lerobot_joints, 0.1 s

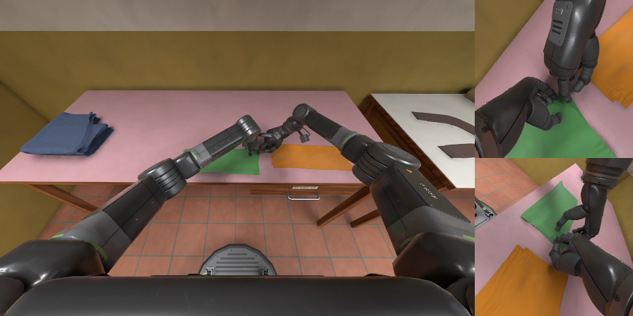R joints 67 27 -75 51 106 -69 -77, 559 -163 832, 0 -4 -100, 0 100 -4, 0, tips 33 78 95, 29 111 121, 5 40 64, -10 37 59, -22 38 55. L joints 57 -1 -63 64 27 -74 44, 553 -66 839, -13 3 -99, -97 21 13, 28, tips 14 -27 124, 21 -71 126, 4 -69 126, -13 -68 122, -28 -70 109. Torso joints 329. Base. Head 0 52. Camera 76 -1 1413, 61 0 -80, 0 -100 0
{"right_j1.pos": 67.4, "right_j2.pos": 27.0, "right_j3.pos": -75.3, "right_j4.pos": 50.5, "right_j5.pos": 105.8, "right_j6.pos": -68.7, "right_j7.pos": -77.1, "right_grip.pos": 0, "right_thumb_x.pos": 33.1, "right_thumb_y.pos": 77.9, "right_thumb_z.pos": 94.7, "right_index_x.pos": 28.8, "right_index_y.pos": 110.5, "right_index_z.pos": 120.5, "right_middle_x.pos": 5.2, "right_middle_y.pos": 40.5, "right_middle_z.pos": 63.8, "right_ring_x.pos": -10.0, "right_ring_y.pos": 37.4, "right_ring_z.pos": 59.0, "right_little_x.pos": -22.0, "right_little_y.pos": 37.6, "right_little_z.pos": 54.8, "left_j1.pos": 56.6, "left_j2.pos": -0.5, "left_j3.pos": -63.1, "left_j4.pos": 64.4, "left_j5.pos": 27.2, "left_j6.pos": -73.7, "left_j7.pos": 43.8, "left_grip.pos": 29, "left_thumb_x.pos": 14.4, "left_thumb_y.pos": -26.7, "left_thumb_z.pos": 124.0, "left_index_x.pos": 21.2, "left_index_y.pos": -70.6, "left_index_z.pos": 126.2, "left_middle_x.pos": 4.1, "left_middle_y.pos": -68.7, "left_middle_z.pos": 126.0, "left_ring_x.pos": -12.6, "left_ring_y.pos": -67.8, "left_ring_z.pos": 121.8, "left_little_x.pos": -27.7, "left_little_y.pos": -69.9, "left_little_z.pos": 109.4, "t1.pos": 328.9, "forward.pos": 0.0, "left.pos": 0.0, "turn_left.pos": 0.0, "pan.pos": 0.0, "tilt.pos": 51.6}

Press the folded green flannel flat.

{"right_j1.pos": 67.4, "right_j2.pos": 26.9, "right_j3.pos": -75.6, "right_j4.pos": 50.5, "right_j5.pos": 105.3, "right_j6.pos": -68.5, "right_j7.pos": -76.8, "right_grip.pos": 0, "right_thumb_x.pos": 33.0, "right_thumb_y.pos": 77.8, "right_thumb_z.pos": 94.7, "right_index_x.pos": 28.0, "right_index_y.pos": 106.8, "right_index_z.pos": 121.5, "right_middle_x.pos": 5.2, "right_middle_y.pos": 40.5, "right_middle_z.pos": 63.7, "right_ring_x.pos": -10.2, "right_ring_y.pos": 37.5, "right_ring_z.pos": 59.2, "right_little_x.pos": -21.7, "right_little_y.pos": 37.6, "right_little_z.pos": 54.7, "left_j1.pos": 56.2, "left_j2.pos": -0.4, "left_j3.pos": -63.3, "left_j4.pos": 64.9, "left_j5.pos": 27.2, "left_j6.pos": -74.2, "left_j7.pos": 44.0, "left_grip.pos": 28, "left_thumb_x.pos": 14.6, "left_thumb_y.pos": -26.6, "left_thumb_z.pos": 124.1, "left_index_x.pos": 21.2, "left_index_y.pos": -70.1, "left_index_z.pos": 126.6, "left_middle_x.pos": 3.1, "left_middle_y.pos": -67.6, "left_middle_z.pos": 125.9, "left_ring_x.pos": -12.7, "left_ring_y.pos": -68.3, "left_ring_z.pos": 121.9, "left_little_x.pos": -27.7, "left_little_y.pos": -69.7, "left_little_z.pos": 109.4, "t1.pos": 328.7, "forward.pos": 0.0, "left.pos": -0.1, "turn_left.pos": 0.0, "pan.pos": 0.1, "tilt.pos": 51.6}
